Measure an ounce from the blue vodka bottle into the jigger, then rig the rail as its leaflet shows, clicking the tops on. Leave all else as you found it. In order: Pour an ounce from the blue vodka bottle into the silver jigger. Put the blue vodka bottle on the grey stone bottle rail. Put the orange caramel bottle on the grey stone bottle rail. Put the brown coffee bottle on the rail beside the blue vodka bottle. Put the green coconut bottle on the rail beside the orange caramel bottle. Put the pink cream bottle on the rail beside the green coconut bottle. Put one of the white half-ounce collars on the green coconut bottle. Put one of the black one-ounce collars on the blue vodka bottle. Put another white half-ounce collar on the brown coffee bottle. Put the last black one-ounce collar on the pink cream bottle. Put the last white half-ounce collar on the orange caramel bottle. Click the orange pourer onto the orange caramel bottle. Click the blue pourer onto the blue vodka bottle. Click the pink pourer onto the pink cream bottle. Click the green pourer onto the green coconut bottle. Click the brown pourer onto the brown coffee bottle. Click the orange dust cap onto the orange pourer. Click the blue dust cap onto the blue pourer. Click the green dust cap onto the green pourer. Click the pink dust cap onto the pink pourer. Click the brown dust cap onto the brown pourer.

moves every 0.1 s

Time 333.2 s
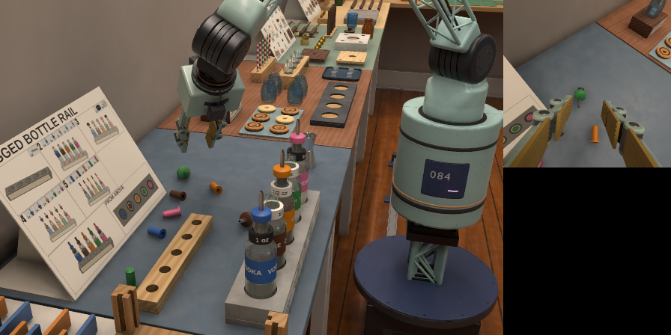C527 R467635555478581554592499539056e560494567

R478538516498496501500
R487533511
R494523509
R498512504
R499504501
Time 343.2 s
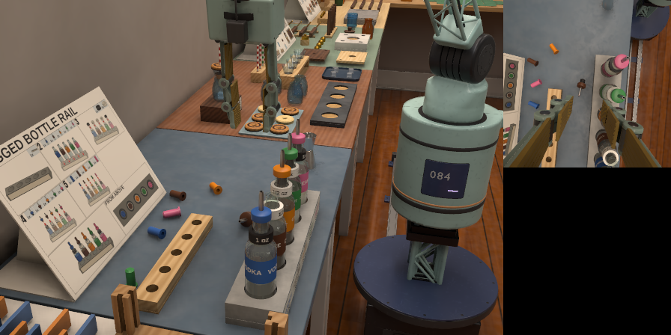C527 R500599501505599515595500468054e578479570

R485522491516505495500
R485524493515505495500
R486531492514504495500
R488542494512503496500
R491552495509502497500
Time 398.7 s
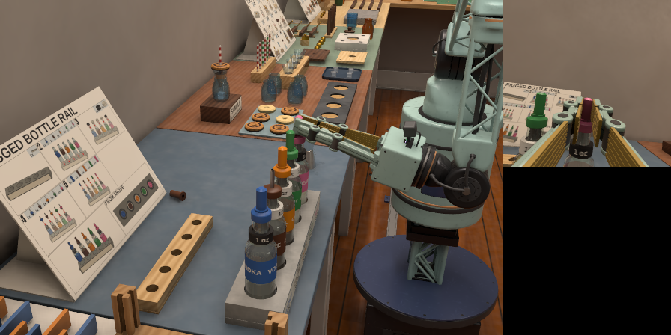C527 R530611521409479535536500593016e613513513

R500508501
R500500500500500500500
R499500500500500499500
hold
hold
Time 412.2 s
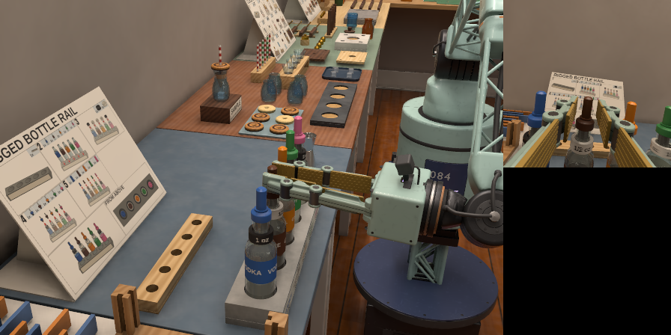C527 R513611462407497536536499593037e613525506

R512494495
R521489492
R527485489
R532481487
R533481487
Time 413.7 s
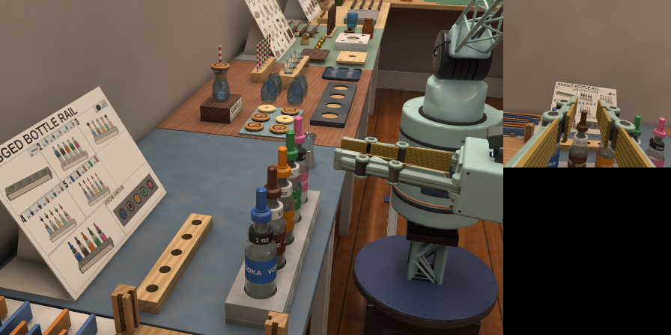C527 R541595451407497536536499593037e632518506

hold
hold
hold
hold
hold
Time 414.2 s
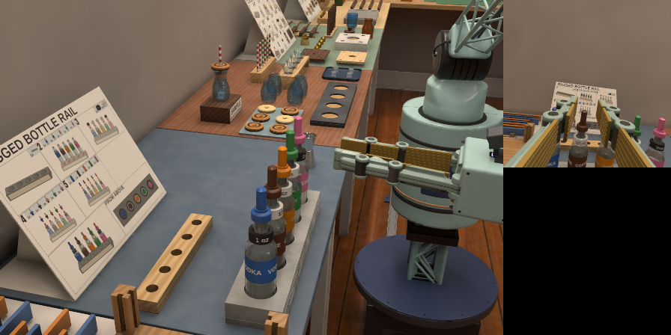C527 R541595451407497536536499593037e632518506

hold
hold
hold
hold
hold
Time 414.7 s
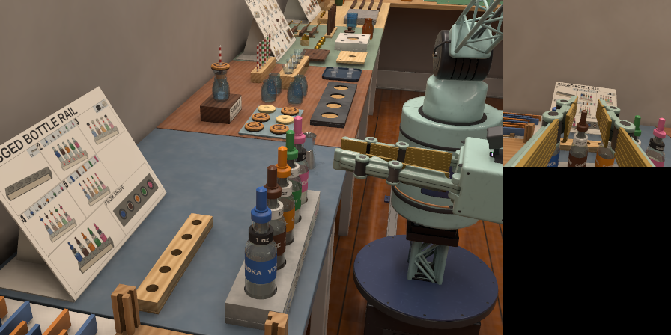C527 R541595451407497536536499593037e632518506

done
